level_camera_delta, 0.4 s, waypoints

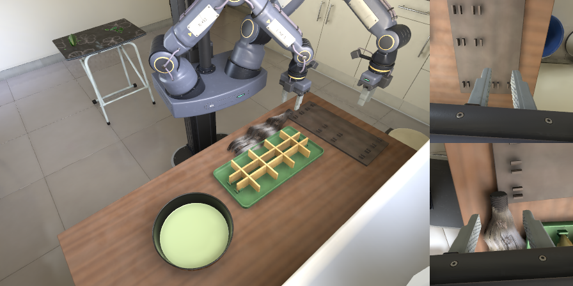R 284 669 851, 0 100 0, 62 0 -78, 56. L 511 587 752, 0 100 0, 81 0 59, 26. Base. Camera 748, -3 72 69, 100 4 0

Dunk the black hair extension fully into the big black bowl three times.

R478557487500499499500 L500499500500500500500 B500500500
